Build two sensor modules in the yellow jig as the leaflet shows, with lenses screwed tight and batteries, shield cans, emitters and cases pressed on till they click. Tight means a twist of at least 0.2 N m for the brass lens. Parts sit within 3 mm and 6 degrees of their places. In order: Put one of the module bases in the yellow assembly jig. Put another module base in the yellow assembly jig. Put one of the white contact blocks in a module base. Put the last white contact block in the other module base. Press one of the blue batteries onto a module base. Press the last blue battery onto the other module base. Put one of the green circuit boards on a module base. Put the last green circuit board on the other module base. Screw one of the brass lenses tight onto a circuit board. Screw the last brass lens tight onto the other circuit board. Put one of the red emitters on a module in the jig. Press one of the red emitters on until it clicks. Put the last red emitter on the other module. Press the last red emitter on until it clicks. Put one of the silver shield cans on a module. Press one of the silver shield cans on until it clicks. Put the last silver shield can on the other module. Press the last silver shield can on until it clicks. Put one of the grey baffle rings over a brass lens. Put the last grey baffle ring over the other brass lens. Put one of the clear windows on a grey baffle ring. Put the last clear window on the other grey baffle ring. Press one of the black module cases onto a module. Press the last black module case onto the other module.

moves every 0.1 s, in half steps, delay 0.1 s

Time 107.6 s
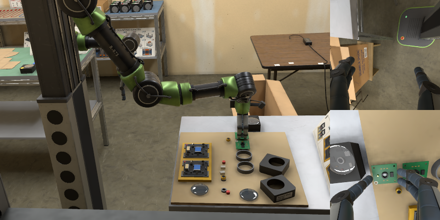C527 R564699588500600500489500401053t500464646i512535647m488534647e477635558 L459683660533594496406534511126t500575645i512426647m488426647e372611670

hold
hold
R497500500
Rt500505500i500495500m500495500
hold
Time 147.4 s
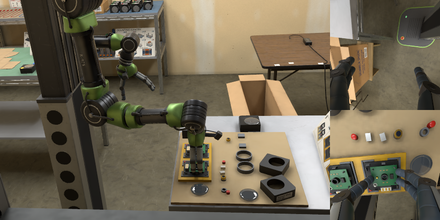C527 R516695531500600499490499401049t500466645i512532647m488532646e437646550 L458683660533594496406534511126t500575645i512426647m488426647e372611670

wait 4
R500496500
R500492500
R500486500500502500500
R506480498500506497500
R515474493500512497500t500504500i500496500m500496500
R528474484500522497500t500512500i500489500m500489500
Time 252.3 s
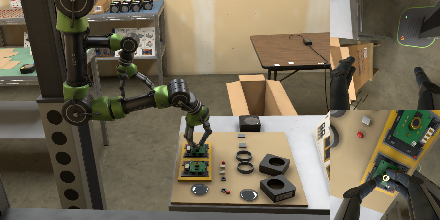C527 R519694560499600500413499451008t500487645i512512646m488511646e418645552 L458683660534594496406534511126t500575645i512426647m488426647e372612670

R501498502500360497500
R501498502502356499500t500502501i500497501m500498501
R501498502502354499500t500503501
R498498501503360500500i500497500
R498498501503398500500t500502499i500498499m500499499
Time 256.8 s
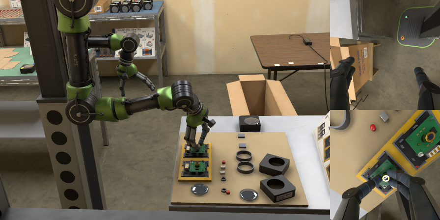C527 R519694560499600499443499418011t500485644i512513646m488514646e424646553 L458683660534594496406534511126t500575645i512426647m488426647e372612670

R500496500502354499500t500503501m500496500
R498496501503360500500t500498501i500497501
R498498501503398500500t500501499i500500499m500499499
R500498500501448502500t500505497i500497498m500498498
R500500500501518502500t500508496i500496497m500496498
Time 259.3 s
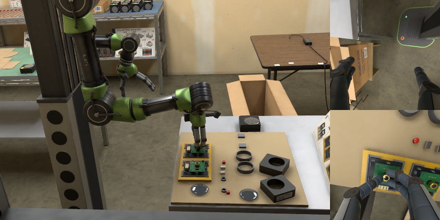C527 R519694561500600500506500400005t500488645i512510646m488511646e435646552 L459683660533594496406534511126t500575645i512426647m488426647e372612670

R500500500500636500500
R502500499500642500500t500507497m500494498
R502500499502644499500
R502500499502646499500
R502498499500630497500t500505498i500496498m500496498
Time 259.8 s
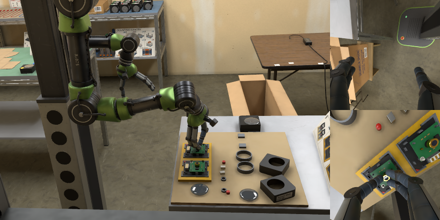C527 R519694560498600500422499437005t500488644i512510646m488510646e421646553 L458683660533594496406534511126t500575645i512426647m488426647e372612670

R501498502500558497500t500502500i500499500m500499500
R501498502499472496500t500499500i500501500m500501500
R498500501500404497500t500498500i500502500m500502500
R498500501500372497500t500498500i500502500m500502500
R501498502502360499500m500502500
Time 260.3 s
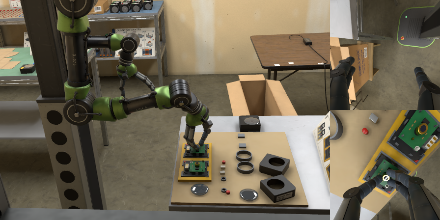C527 R519694560499600500422499437009t500486645i512512646m488512646e419646552 L458683660534594496406534511126t500575645i512426647m488426647e372612670

R501498502502356499500t500499500i500498500m500498500
R501498502502354499500t500502500m500498500
R498498501503360500500t500505499i500496499m500496499
R498498501503398500500t500506498
R500498500501448502500t500507497i500495498m500495498
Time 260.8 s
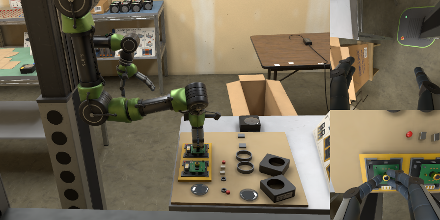C527 R519694561501600500513500401007t500487645i512512646m488511646e435646552 L458683660533594496406534511126t500575645i512426647m488426647e372612670

R500498500501518502500t500506498i500494498
R500500500500578503500t500506498i500493498m500495498
R500500500500618503500
R500500500500636500500i500495498
R502498499502642499500m500494498
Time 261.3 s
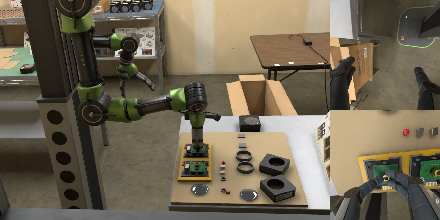C527 R519694560499600500471499404005t500488645i512510646m488510646e429646552 L458683660533594496406534511126t500575645i512426647m488426647e372612670

R502498499500644497500
R502498499500644497500
R502498499500638497500
R503498500502600496500
R503498500500558494500
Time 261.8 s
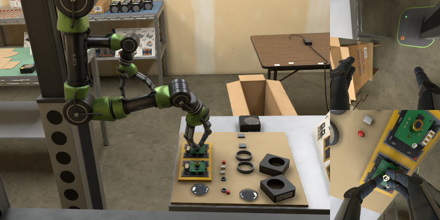C527 R519694560498600500408499460005t500488645i512510646m488510646e419646552 L458683660533594496406534511126t500575645i512426647m488426647e372612670

hold
R501500502499508498500t500504499i500497499m500497499
hold
hold
hold
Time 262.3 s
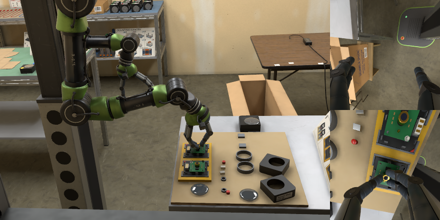C527 R520694560500600500403501476005t500488645i512510646m488510646e417645551 L458683660533594496406534511126t500575645i512426647m488426647e372612670

R498500501500458500500t500503499i500498499m500498499
R497500500500414500500t500501500i500499500m500499500
R498500501500376500500t500499500i500501500m500501500
R501498502500362500500t500498500i500502500m500502500
R501498502502356499500t500497500i500503500m500503500
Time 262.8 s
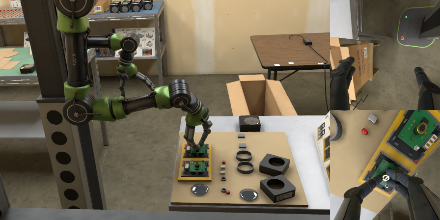C527 R519694560499600499422499438008t500486645i512512646m488510646e419646552 L458683660534594496406534511126t500575645i512426647m488426647e372612670

R501498502502354499500t500501500i500499500m500500501
R500498500502354499500t500505498i500496499m500497499
R498498501503360500500t500509497i500493498m500494498
R498498501503398500500t500509497i500493498m500493498
R500498500501448502500i500494498m500494498
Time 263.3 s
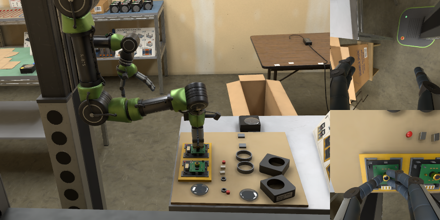C527 R519694561501600500513500401005t500488644i512511646m488511646e435646552 L458683660533594496406534511126t500575645i512426647m488426647e372612670

R500498500501520502500
R500500500500578503500
R500500500501618502500
R500500500500636500500
R502500499500642500500
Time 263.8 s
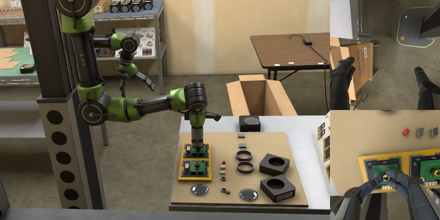C527 R519694561500600500480500402005t500488645i512510646m488510646e432646552 L458683660533594496406534511126t500575645i512426647m488426647e372612670

R502498499502644499500
R502498499500644497500
R502498499500630497500t500505498i500496498m500496498
R501498502500558497500t500502499i500499499m500499499
R501498502500474497500t500499500i500501500m500501500
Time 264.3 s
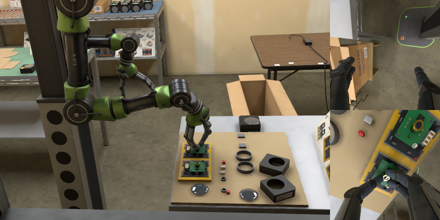C527 R519694560498600500409499458005t500488645i512510646m488510646e419646552 L458683660533594496406534511126t500575645i512426647m488426647e372612670

R500500503500406497500t500498500i500502500m500502500
R500500500500372497500t500497500i500503500m500502500
R501498502500358497500i500502500m500502500
R501498502502354499500t500499501i500497501m500498501
R500498503502354499500t500502500i500498500m500498500
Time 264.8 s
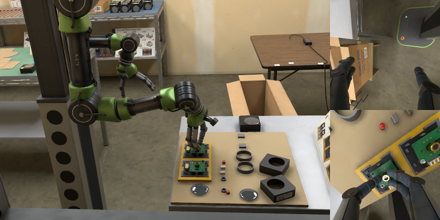C527 R519694560500600499451499413011t500485645i512513646m488513646e424646553 L458683660534594496406534511126t500575645i512426647m488426647e372612670

R498498501503362500500t500506498i500496498m500496498
R498498501503398500500t500509496i500495497m500495497
R500498500501448502500t500508497
R500498500501518502500i500495498m500496499
R500500500500578503500
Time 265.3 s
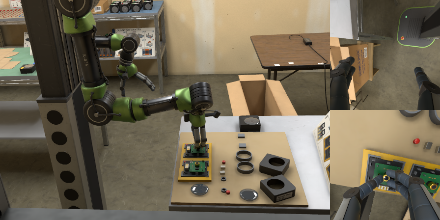C527 R519694561501600500520500402005t500488644i512511645m488510645e437646552 L459683660533594496406534511126t500575645i512426647m488426647e372612670

R500500500501618502500
R500500500501636502500
R502498499502642499500m500495498
R502498499502644499500
R502498499500644497500
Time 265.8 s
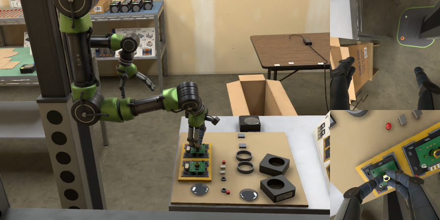C527 R519694560499600500444499417005t500488644i512511645m488511646e426646553 L458683660533594496406534511126t500575645i512426647m488426647e372612670

R502498499500630497500t500503499i500497499m500496499
R501498502499558496500t500501500i500499500m500499500
R501498502500472497500t500499500i500501500m500501500
R500500503500404497500t500499500i500502500m500502500
R501500502500372497500
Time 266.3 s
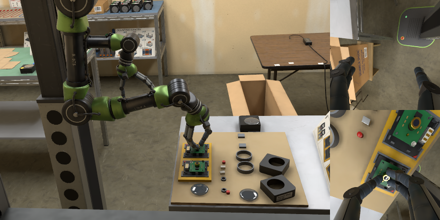C527 R519694560499600500413499451007t500487644i512512646m488511646e418645552 L458683660534594496406534511126t500575645i512426647m488426647e372612670

R501498502500360497500
R501498502502356499500t500498501i500498501m500498501
R498498501502354499500t500501500i500500501m500499500
R498498501503360500500t500504499i500498500m500497499
R498498501501398502500t500508497i500495498m500495498
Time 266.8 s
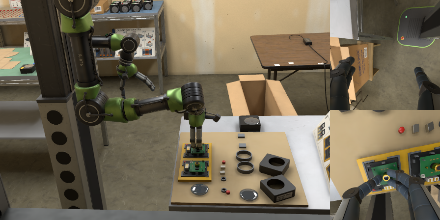C527 R519694561501600499489499401010t500486645i512513647m488512647e430646552 L458683660533594496406534511126t500575645i512426647m488426647e372612670

R500498500501448502500t500507497m500495498
R500498500500520503500t500506498i500494498m500495498
R502500499500578503500
R502500499501618502500
R502500499500636500500t500504499i500497499m500496499
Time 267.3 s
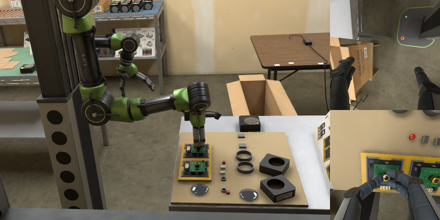C527 R519694561500600500498500400005t500488644i512511646m488510646e435646552 L459683660533594496406534511126t500575645i512426647m488426647e372612670

R502498499502642499500t500505498i500496498
R502498499502644499500m500495498
R502498499500644497500t500506497
R502498499500638497500t500506498
R503498500500600494500
